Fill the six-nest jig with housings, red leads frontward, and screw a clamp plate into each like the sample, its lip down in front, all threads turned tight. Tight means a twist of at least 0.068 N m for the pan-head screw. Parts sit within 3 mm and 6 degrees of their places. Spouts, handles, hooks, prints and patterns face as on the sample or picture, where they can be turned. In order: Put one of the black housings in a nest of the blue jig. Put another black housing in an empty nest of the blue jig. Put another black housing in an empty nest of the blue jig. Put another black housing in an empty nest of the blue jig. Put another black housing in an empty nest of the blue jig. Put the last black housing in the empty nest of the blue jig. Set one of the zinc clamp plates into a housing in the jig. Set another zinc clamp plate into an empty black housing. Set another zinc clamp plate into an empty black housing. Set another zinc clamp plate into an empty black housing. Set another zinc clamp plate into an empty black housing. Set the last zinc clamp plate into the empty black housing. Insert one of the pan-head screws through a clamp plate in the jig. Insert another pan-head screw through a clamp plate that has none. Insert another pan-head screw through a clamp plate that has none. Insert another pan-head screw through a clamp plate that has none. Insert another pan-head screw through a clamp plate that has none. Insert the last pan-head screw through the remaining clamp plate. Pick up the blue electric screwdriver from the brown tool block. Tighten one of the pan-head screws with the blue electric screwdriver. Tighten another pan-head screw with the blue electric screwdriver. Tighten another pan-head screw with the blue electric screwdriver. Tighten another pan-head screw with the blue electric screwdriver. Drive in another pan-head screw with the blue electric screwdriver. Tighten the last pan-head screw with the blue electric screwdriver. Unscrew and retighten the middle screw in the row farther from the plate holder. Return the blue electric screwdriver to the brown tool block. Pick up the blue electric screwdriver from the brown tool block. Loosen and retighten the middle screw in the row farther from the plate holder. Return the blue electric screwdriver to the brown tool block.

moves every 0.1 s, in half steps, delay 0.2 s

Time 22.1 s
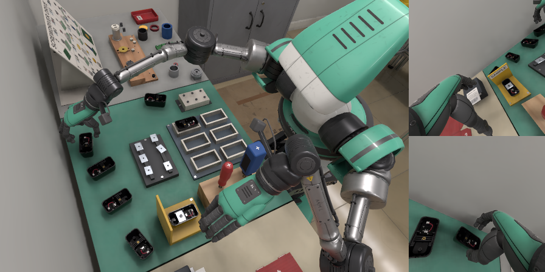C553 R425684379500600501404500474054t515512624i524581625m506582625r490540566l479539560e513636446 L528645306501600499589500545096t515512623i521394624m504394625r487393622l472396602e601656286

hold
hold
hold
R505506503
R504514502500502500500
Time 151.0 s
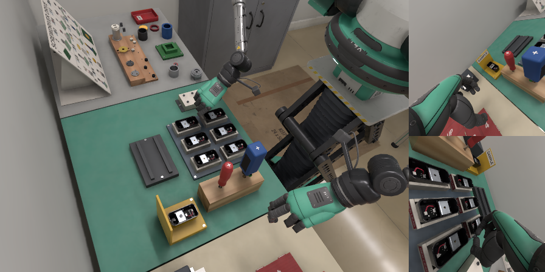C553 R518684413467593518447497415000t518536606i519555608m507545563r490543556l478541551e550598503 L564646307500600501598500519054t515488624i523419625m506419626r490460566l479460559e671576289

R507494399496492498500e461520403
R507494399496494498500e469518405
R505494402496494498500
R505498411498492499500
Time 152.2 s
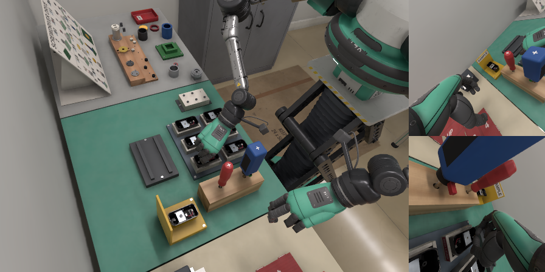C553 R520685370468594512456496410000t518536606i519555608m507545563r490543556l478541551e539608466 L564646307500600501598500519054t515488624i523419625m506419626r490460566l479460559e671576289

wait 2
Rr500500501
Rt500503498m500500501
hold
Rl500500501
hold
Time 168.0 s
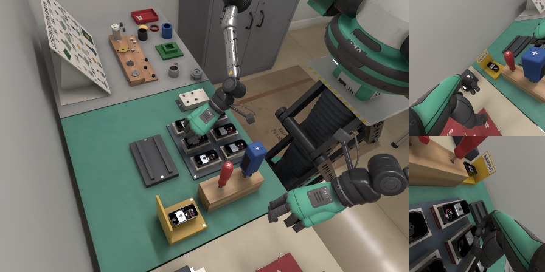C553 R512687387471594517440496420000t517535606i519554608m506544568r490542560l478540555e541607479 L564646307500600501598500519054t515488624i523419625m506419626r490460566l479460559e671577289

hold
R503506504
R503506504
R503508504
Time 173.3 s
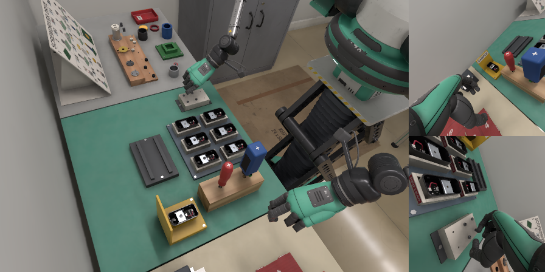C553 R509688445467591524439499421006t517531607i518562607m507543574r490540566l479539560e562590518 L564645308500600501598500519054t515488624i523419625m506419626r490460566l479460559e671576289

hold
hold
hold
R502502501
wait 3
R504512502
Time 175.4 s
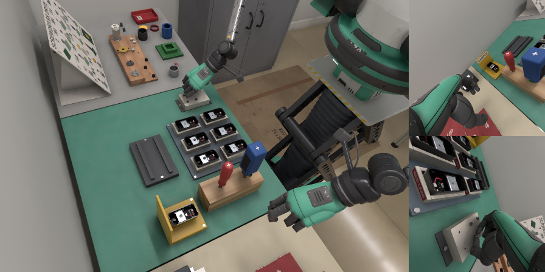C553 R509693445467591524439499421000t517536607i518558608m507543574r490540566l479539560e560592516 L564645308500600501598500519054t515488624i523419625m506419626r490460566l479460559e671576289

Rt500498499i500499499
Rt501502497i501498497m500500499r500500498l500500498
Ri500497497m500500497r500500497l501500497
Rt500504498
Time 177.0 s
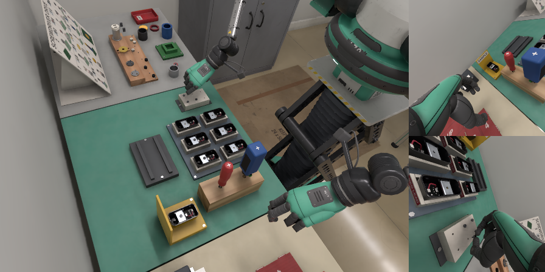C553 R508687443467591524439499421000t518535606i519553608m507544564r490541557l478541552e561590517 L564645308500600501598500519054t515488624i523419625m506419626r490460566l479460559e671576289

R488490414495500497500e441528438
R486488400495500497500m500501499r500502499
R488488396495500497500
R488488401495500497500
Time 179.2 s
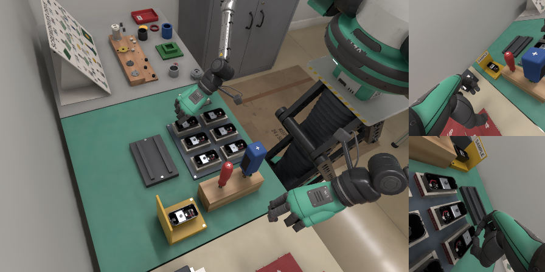C553 R503685405471594517439496421000t518535606i519554609m507545563r490543557l478541552e545601493 L564645308500600501598500519054t515488624i523419625m506419626r490460566l479460559e671576289

R501514503m500500501
R501514503
R504512502
R504512502
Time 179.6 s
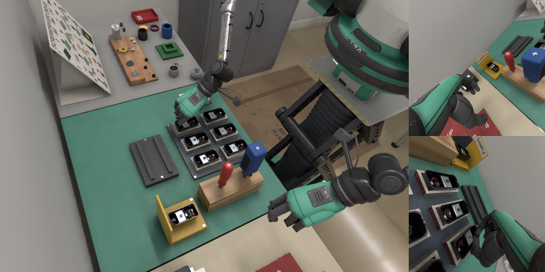C553 R503687405471594517439496421000t518535606i519554608m507544564r490542558l478541552e545602493 L564645308500600501598500519054t515488624i523419625m506419626r490460566l479460559e671576289

R504510502
R502506501
R504500502
hold
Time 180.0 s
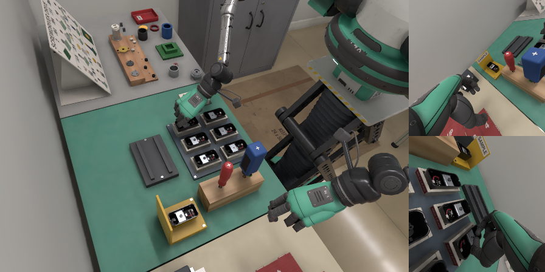C553 R503689405471594517440495421000t517535606i519554608m507544565r490542558l478541552e545603492 L564645308500600501598500519054t515488624i523419625m506419626r490460566l479460559e671576289

R501500503
L504500502
L504500502
hold
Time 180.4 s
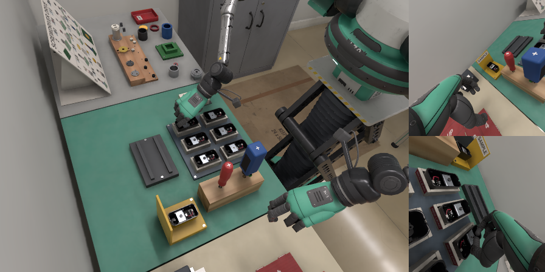C553 R502688405471594517439496421000t517535606i519554608m507544565r490542558l478541552e545603492 L564645308500600501598500519054t515488624i523419625m506419626r490460566l479460559e671577289

R504496502
R504490502
R504484502
R504482502
R504486502
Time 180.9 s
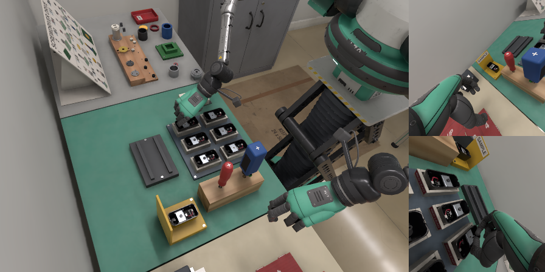C553 R503687405471594517439496421000t517535606i519554608m507544565r490542558l478541552e545602493 L564645308500600501598500519054t515488624i523419625m506419626r490460566l479460559e671576289

hold
hold
R502500501
hold
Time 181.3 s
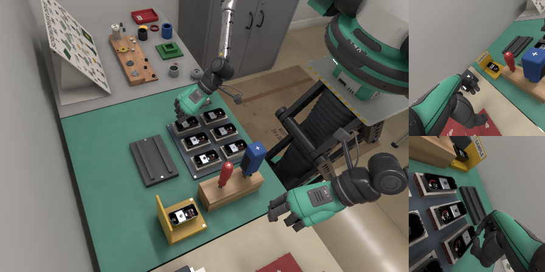C553 R503684405471594517439496421000t517535606i519554608m507544565r490542558l478541552e545601494 L564645308500600501598500519054t515488624i523419625m506419626r490460566l479460559e671576289

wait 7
R504504502498500499500
R504508502495500497500
R503512504495500497500
R501512503495500496500
R502514501495500496500
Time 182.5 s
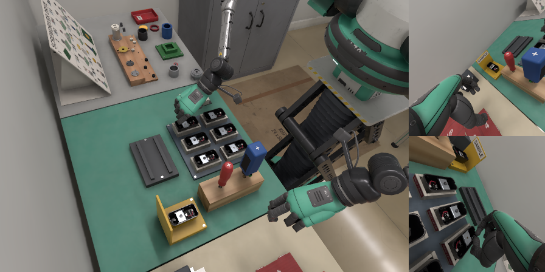C553 R503685405472595515439495421000t517535606i519554608m507544565r490542558l478541552e545601494 L564645308500600501598500519054t515488624i523419625m506419626r490460566l479460559e671576289

R504512500493500496500
R504512502
R503510504498500499500
R504510502
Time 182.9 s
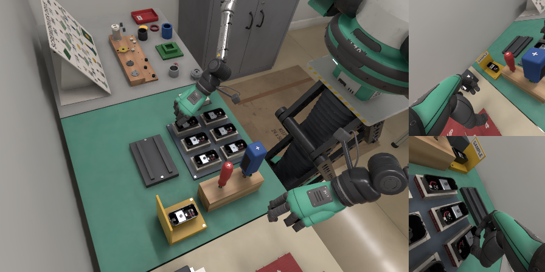C553 R503687404475596511439493421000t517535606i519554608m507544565r490542558l478541552e546602495 L564645308500600501598500519054t515488624i523419625m506419626r490460566l479460559e671576289

hold
R504506502
R504506502
R504506502
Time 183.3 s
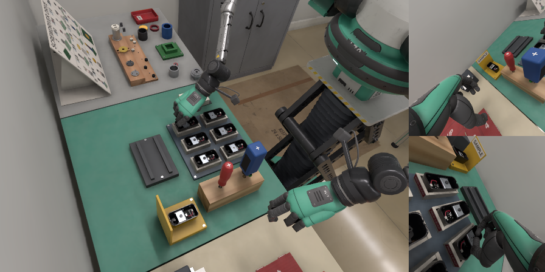C553 R503689405475596511439493421000t517535606i519554608m507544565r490542558l478541552e546603494 L564645308500600501598500519054t515488624i523419625m506419626r490460566l479460559e671576289

R504506502
hold
hold
hold
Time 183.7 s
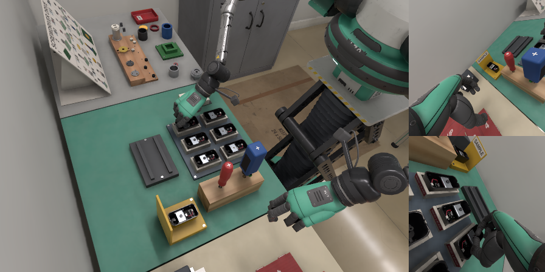C553 R503690405475596511439493421000t517535606i519553608m507544565r490542558l478541552e546603494 L564645308500600501598500519054t515488624i523419625m506419626r490460566l479460559e671576289

Rt500502499i500498499
Rt500499500i500501500
hold
Rt500498500i500502500
R502502501t500495501i499507500m500500502r500500502l500500501
Ri499508500m500501504r500500503l501498503
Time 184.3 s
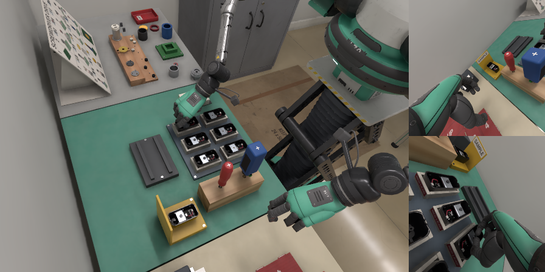C553 R503690405475596511439493421000t517535606i519554608m507544565r490542558l478541552e546603494 L564645308500600501598500519054t515488624i523419625m506419626r490460566l479460559e671576289

Rt500498500m500500506r500499504l500499503
Rm499500506r500500504l501498505
R504494502m499499505
R504484502m500500502r500500502l501499504
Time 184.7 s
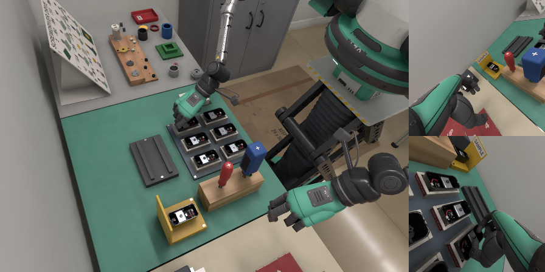C553 R503690404475596511439493421007t517531607i518562608m507545570r490542561l478540555e546603494 L564645308500600501598500519054t515488624i523419625m506419626r490460566l479460559e671576289

R507476512502500501500m500500502r500500502
R512476530504500502500
R520484554507500504500r500499501
R528496576508500506500r500499501
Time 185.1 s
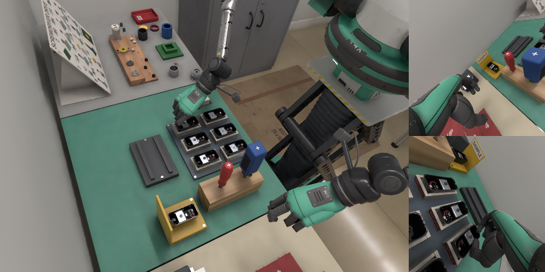C553 R503686406475596511439493421007t517531606i518563608m506544573r490542564l479539559e546602496 L564645308500600501598500519054t515488624i523419625m506419626r490460566l479460559e671576289

R533506592510500507500
R535510602513500506500r500499501
R533512592513500506500
R527512573510500507500
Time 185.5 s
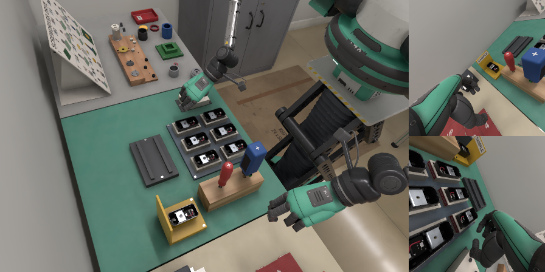C553 R508685423470594518440496420007t517531606i518563608m506544574r490541565l479539559e552597506 L564645308500600501598500519054t515488624i523419625m506419626r490460566l479460559e671576289

R518516549
R510522525504500502500
R505520509
R503514504
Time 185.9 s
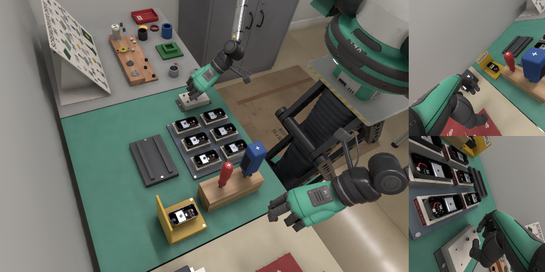C553 R513687437467592523440498420007t517531606i518563608m506544574r490540566l479539559e559593515 L564645308500600501598500519054t515488624i523419625m506419626r490460566l479460559e671576289

R502506501
hold
hold
hold
hold
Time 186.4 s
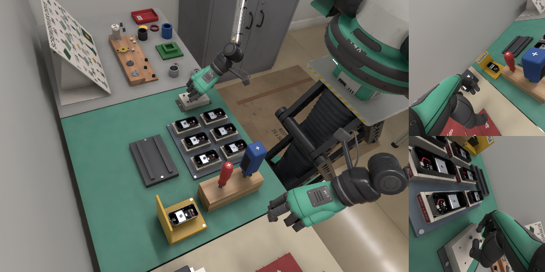C553 R513689437467591523440498420007t517531606i518563608m506544574r490540566l479539559e559594514 L564645308500600501598500519054t515488624i523419625m506419626r490460566l479460559e671576289

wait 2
R504510502e482506482
R504520502501502498500e479512479
R504520502
R504518502
hold
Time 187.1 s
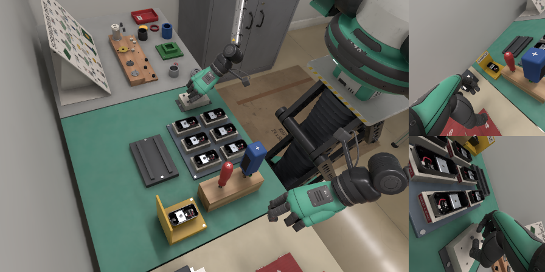C553 R513691437467591524439499420007t517531606i518563608m506544574r490540566l479539559e558594513 L564645308500600501598500519054t515488624i523419625m506419626r490460566l479460559e671576289

hold
hold
Rt500505500i500495500
hold
Ri500494500
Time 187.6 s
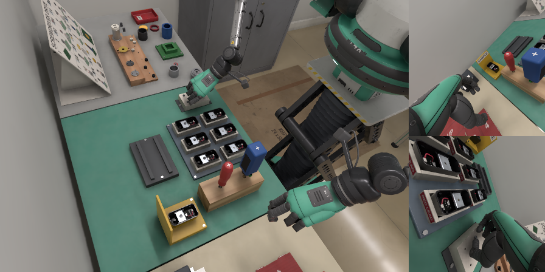C553 R513693437468592524439499421007t517531606i518563608m506544574r490540566l479539559e557595512 L564645308500600501598500519054t515488624i523419625m506419626r490460566l479460559e671577289

Ri501494499
Rt500496500i501494499
Ri501495500
R504504502t500499499i500499499
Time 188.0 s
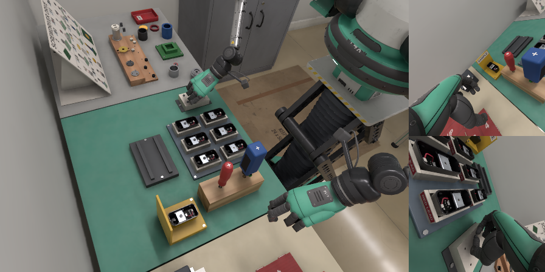C553 R513693437468592524439499421000t517536607i518557608m506544574r490540566l479539559e557595512 L564645308500600501598500519054t515488624i523419625m506419626r490460566l479460559e671577289

Rt501505498i501498498m500500498r500500498l500501498
Rt501506498i501497497m500500497r500500497l501500497
Ri500497499
Ri500496498m500500497r500500497l501500498
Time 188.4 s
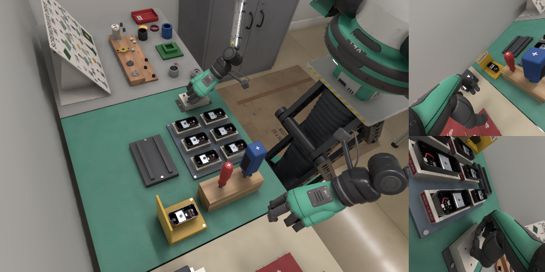C553 R513693437468592524439499421000t517534606i519553607m506544574r490540566l479539559e557595512 L564645308500600501598500519054t515488624i523419625m506419626r490460566l479460559e671577289

Rm500500497r500500497l500500498
Ri501495497m500500497l500500498
R501498503m500500497r500500497l500500498
R501494503
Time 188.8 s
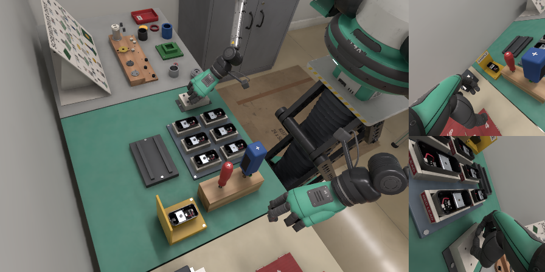C553 R513693437468592524439499421000t518535606i519554608m506544570r490540562l479539556e557595512 L564645308500600501598500519054t515488624i523419625m506419626r490460566l479460559e671577289

R502488501m500500497r500501497l501501498
R504486500i501496498m500500497
R507480499t500502499i501498499l500501499
R510474494i500498499m500500501r499501500
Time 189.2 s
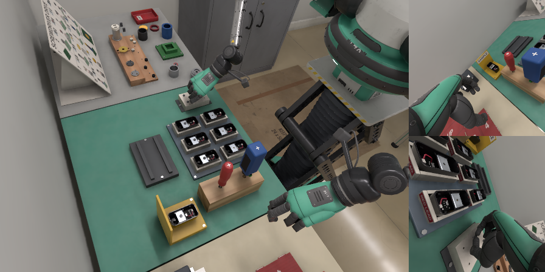C553 R513691437468592524439499421000t518535606i519554608m506544566r490540559l479539554e558594513 L564645308500600501598500519054t515488624i523419625m506419626r490460566l479460559e671577289

R519474478498500499500r499501501l500500501
R532480462495498497500m500500503r500501502l500500502
R543484448493498496500
R551486436493500496500
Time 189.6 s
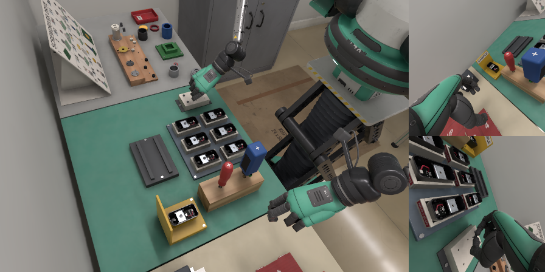C553 R515686435468592523439499421000t518535606i519554608m506544565r490541558l479540553e558593514 L564645308500600501598500519054t515488624i523419625m506419626r490460566l479460559e671577289

R550488438493500496500
R542494451495500497500
R528504469496500498500
R516516486e482514473
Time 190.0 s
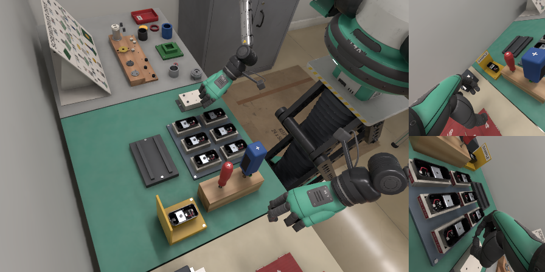C553 R524682422470594518440496420000t518535606i519554608m506544567r490542560l478540554e555597510 L564645308500600501598500519054t515488624i523419625m506419626r490460566l479460559e671577289

R506518496
R502512501
hold
hold
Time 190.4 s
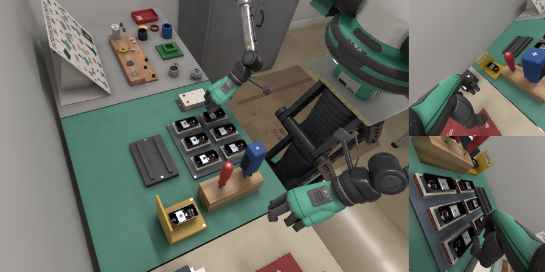C553 R528684417471594517439496421000t518535606i519554608m506544567r490542560l479540554e553600506 L564645308500600501598500519054t515488624i523419625m506419626r490460566l479460559e671576289

hold
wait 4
Rt499501499m500500501r500500501
hold
hold
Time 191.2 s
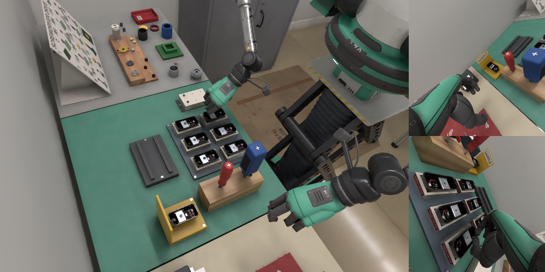C553 R528685417471594517439496421000t518535606i519554608m506544567r490542560l479540554e553600506 L564645308500600501598500519054t515488624i523419625m506419626r490460566l479460559e671576289

R504504502
R504510502
R504512502
R504514502
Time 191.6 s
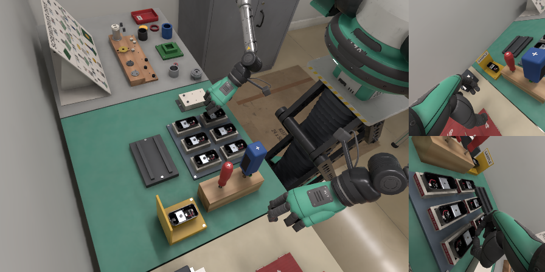C553 R528685417471594517439496421000t517535606i519554608m506544568r490542561l479540554e553600506 L564645308500600501598500519054t515488624i523419625m506419626r490460566l479460559e671576289

R502514501
R502514501
R504512502
R504510502
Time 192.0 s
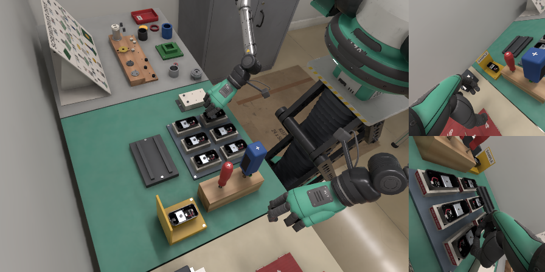C553 R528688417471594517439496421000t517535606i519554608m506544568r490542561l479540554e553601505 L564645308500600501598500519054t515488624i523419625m506419626r490460566l479460559e671576289

hold
R502506501
R503506504
R503506504
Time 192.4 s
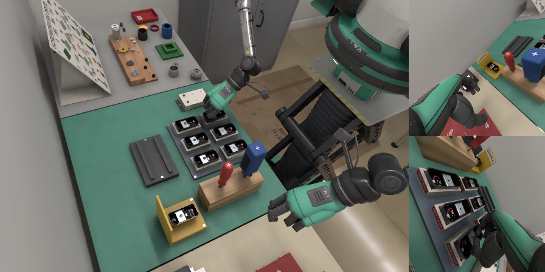C553 R528689417471594517439496421000t517535606i519554608m506544568r490542561l479540554e553602505 L564645308500600501598500519054t515488624i523419625m506419626r490460566l479460559e671576289

R504506502
Rt500502499i501497498
R502500501 L504500502
hold
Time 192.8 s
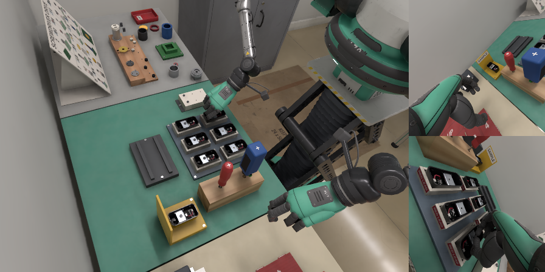C553 R528690417471594517439496421000t517535606i519554608m506544568r490542561l479540554e553603504 L564645308500600501598500519054t515488624i523419625m506419626r490460566l479460559e671576289

hold
hold
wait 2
Rt500502500
Rt500501500i500499500
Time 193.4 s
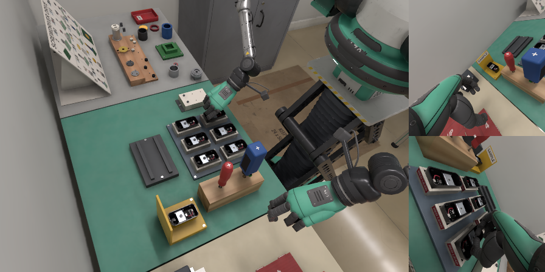C553 R528690417471594517439496421000t517535606i519554608m506544568r490542561l479540554e553603504 L564645308500600501598500519054t515488624i523419625m506419626r490460566l479460559e671576289

Rt500499500i500501500
hold
Rt500498500i500502500
Rt500495501i499508500m500500502r500500502l500500502
Rt500497500m500499504r500499503
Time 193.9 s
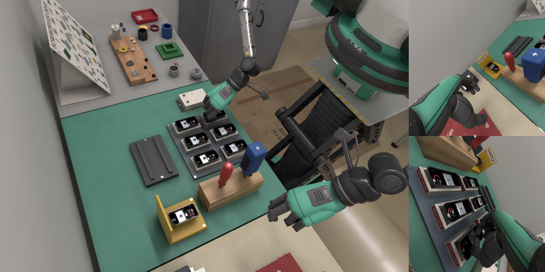C553 R528690417471594517439496421000t517534606i519554608m506544568r490542561l479540554e553603504 L564645308500600501598500519054t515488624i523419625m506419626r490460566l479460559e671576289

Rt501499500m500499505r500498503
Ri499502500m500500504r500499503l500500502
R504496502t500501500
R503486504r500500502
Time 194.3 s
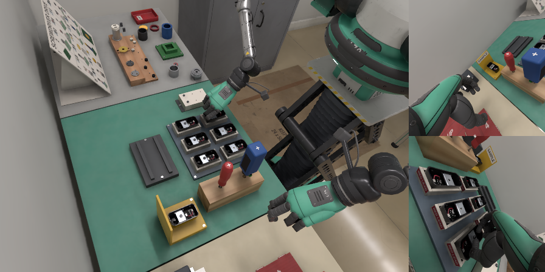C553 R528690417471594517439496421006t517531606i518562608m506543572r490540564l478540556e553603504 L564645308500600501598500519054t515488624i523419625m506419626r490460566l479460559e671576289

R496478509l500500501
R488474516
R473482529504500502500l501499502
R457494542
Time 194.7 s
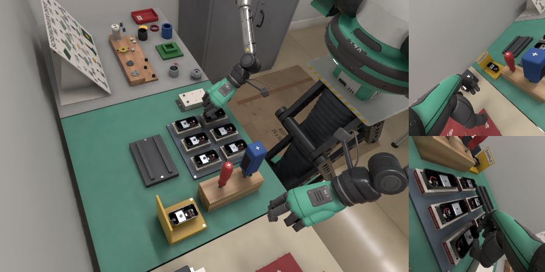C553 R527686418471594517439496421006t517532606i518562608m506544574r490540566l478540558e553601506 L564645308500600501598500519054t515488624i523419625m506419626r490460566l479460559e671576289

R443504552505500503500
R434506563505500504500
R433506565505500504500
R436506562505500504500
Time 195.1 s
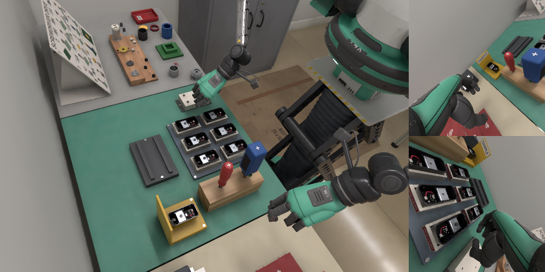C553 R516685427470593520440497420006t517532606i518562608m506544574r491540566l479539560e556596511 L564645308500600501598500519054t515488624i523419625m506419626r490460566l479460559e671576289

R446510552505500503500
R458512540505500503500
R477516524
R492520512
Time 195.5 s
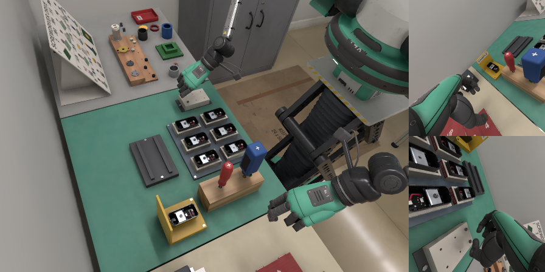C553 R503686439468592523440499420006t517532606i518562608m506544574r491540566l479539560e559592514 L564645308500600501598500519054t515488624i523419625m506419626r490460566l479460559e671576289

R501516503 L504502502
R504508502
hold
R504504502
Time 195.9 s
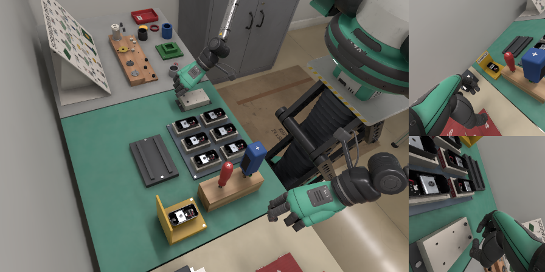C553 R500689441467591524440499420006t517532606i518562608m506544574r491540566l479539560e558593514 L564645308500600501598500519054t515488624i523419625m506419626r490460566l479460559e671576289

hold
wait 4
R505510503
R505518503
R505522503
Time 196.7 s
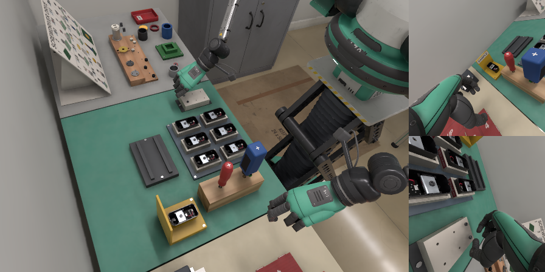C553 R500689441467591524440499420006t517532606i518562608m506544574r491540566l479539560e558593514 L564645308500600501598500519054t515488624i523419625m506419626r490460566l479460559e671576289

R504518502
hold
hold
hold
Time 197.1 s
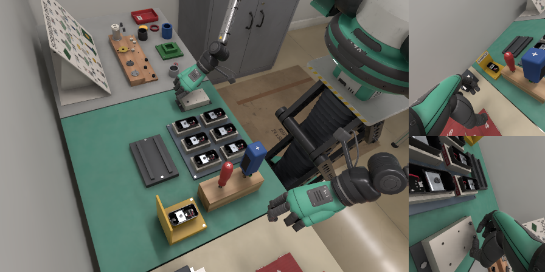C553 R501693441467591524440499420006t517532606i518562608m506544574r491540566l479539560e558595513 L564645308500600501598500519054t515488624i523419625m506419626r490460566l479460559e671576289

Rt500505500i500495500
hold
hold
Ri500495500
Ri500495500
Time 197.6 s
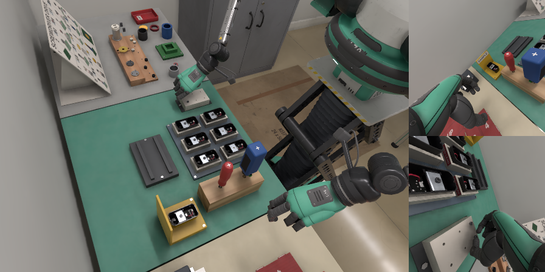C553 R501693441467591524440499420001t517535606i518559608m506544574r491540566l479539560e558595513 L564645308500600501598500519054t515488624i523419625m506419626r490460566l479460559e671576289

Rt500496500i501495500
Rt500499499i500499499
Rt501502498i501498498m500500498r499500498l500500498
Ri501498498m500500497r500500497
